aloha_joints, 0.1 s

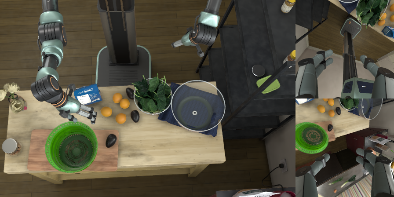R joints 82 -9 41 21 -107 -66, 711 -50 1402, 18 39 -90, 6 91 41, 66, tips 0 -47 146, 12 36 147, -12 36 147. L joints -14 137 113 -30 80 -51, 343 341 1351, -40 -22 -89, 46 -89 1, 68, tips 0 47 146, 12 -37 147, -12 -37 147. Torso joints 930. Camera 1072 193 2655, -33 0 -94, -1 100 0
[-0.238, 2.393, 1.969, -0.525, 1.403, -0.899, 0.54, 0.000, 0.047, 0.146, 0.012, -0.037, 0.147, -0.012, -0.037, 0.147, 1.436, -0.164, 0.716, 0.364, -1.872, -1.151, 0.53, 0.000, -0.047, 0.146, 0.012, 0.036, 0.147, -0.012, 0.036, 0.147, 0.930]

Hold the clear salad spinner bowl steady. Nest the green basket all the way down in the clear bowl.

[-0.320, 2.336, 1.927, -0.497, 1.444, -0.810, 0.39, 0.000, 0.038, 0.146, 0.012, -0.025, 0.147, -0.012, -0.025, 0.147, 1.332, -0.116, 0.802, 0.427, -1.826, -1.137, 0.38, 0.000, -0.038, 0.146, 0.012, 0.025, 0.147, -0.012, 0.025, 0.147, 0.930]
